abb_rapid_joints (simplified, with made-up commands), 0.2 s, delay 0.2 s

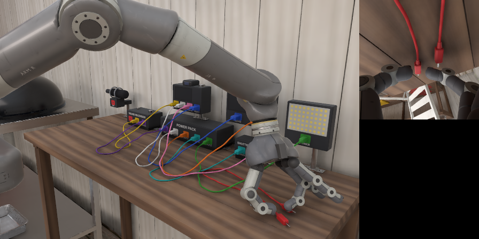R joints 62 58 39 73 -83 76 6, 537 -532 21, -13 -35 -93, 82 -57 9, 21, tips 0 -23 158, 30 125 157, 0 21 160, -30 124 158. Torso joints 722. Base. Camera -51 -783 392, 70 67 -25, 69 -72 0
MoveAbsJ [62.3,57.8,38.7,73.0,-82.5,75.9,6.0], v10, fine, tool0;
g_MoveTo 20.7;
Set_thumb [0.0,-23.0,158.0];
Set_index [30.3,124.9,156.8];
Set_middle [0.0,21.0,159.9];
Set_ring [-30.3,123.6,158.0];
Set_torso [721.9];
Set_base [0.0,0.0,0.0];

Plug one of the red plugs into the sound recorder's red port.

MoveAbsJ [61.9,59.1,38.0,73.0,-82.8,74.3,7.4], v30, fine, tool0;
g_MoveTo 20.8;
Set_thumb [0.0,-23.1,157.9];
Set_index [30.3,125.3,156.5];
Set_middle [0.0,21.1,159.8];
Set_ring [-30.3,125.7,156.0];
